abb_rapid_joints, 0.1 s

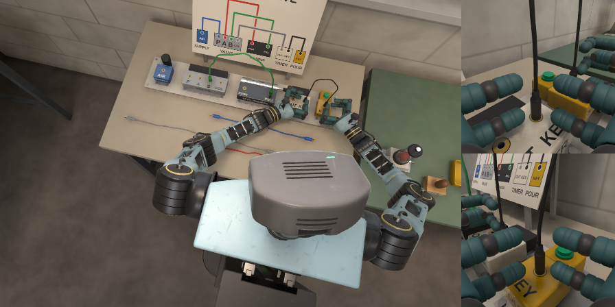R joints 35 38 -75 57 27 45 117, 582 -157 86, 68 74 0, 74 -68 0, 23, tips 19 -20 109, 19 20 109, -19 19 109, -19 -20 109. L joints 32 7 -64 48 20 29 104, 583 -74 83, 67 -74 0, -74 -67 0, 23, tips 19 20 109, 19 -20 109, -19 -20 109, -19 20 109. Torso joints 805. Base. Camera 2 93 1136, 27 6 -96, 24 -97 0
T_ROB_R: MoveAbsJ [35.4,38.0,-74.9,56.9,26.6,45.3,117.2], vmax, fine, tool0;
T_ROB_R: g_MoveTo 23.2;
T_ROB_R: Set_thumb [18.6,-19.7,109.2];
T_ROB_R: Set_index [18.6,19.6,108.9];
T_ROB_R: Set_middle [-18.6,19.0,108.9];
T_ROB_R: Set_ring [-18.6,-19.6,108.8];
T_ROB_L: MoveAbsJ [31.9,7.3,-64.0,47.7,20.2,28.8,103.7], vmax, fine, tool0;
T_ROB_L: g_MoveTo 23.5;
T_ROB_L: Set_thumb [18.6,19.6,109.0];
T_ROB_L: Set_index [18.6,-20.0,109.2];
T_ROB_L: Set_middle [-18.6,-19.8,109.4];
T_ROB_L: Set_ring [-18.6,19.7,109.0];
Set_torso [805.4];
Set_base [0.0,0.0,0.0];

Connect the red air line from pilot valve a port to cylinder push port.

T_ROB_R: MoveAbsJ [29.7,47.2,-72.3,70.1,29.0,43.4,112.8], vmax, fine, tool0;
T_ROB_R: Set_thumb [18.6,-19.7,109.3];
T_ROB_R: Set_index [18.6,19.4,108.7];
T_ROB_R: Set_middle [-18.6,20.1,108.9];
T_ROB_R: Set_ring [-18.6,-19.5,108.7];
T_ROB_L: MoveAbsJ [23.3,16.3,-60.1,66.3,21.1,22.7,98.4], vmax, fine, tool0;
T_ROB_L: g_MoveTo 23.7;
T_ROB_L: Set_thumb [18.6,20.0,109.1];
T_ROB_L: Set_index [18.6,-19.6,108.8];
T_ROB_L: Set_middle [-18.6,-19.9,108.9];
T_ROB_L: Set_ring [-18.6,20.6,109.0];
Set_base [0.0,0.1,0.0];
